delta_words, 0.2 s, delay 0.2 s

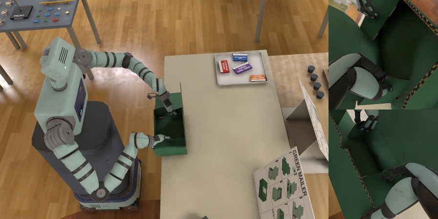R -172 1449 832, 10 99 5, 88 -11 47, 81, tips 15 -9 104, 19 83 106, 4 90 105. L -106 1468 1041, 26 96 11, -39 0 92, 0, tips 11 -32 103, 17 -41 103, 1 -43 104. Base. Camera 1519, -9 80 59, 99 11 0

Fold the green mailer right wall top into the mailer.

R right 2 down 13 near 2 tipnear 2 tipleft 4 close 14t498505501i499504499m500495501 L right 1 down 11 away 2 tipleft 1t505471484i499517489m503510495 B500500500
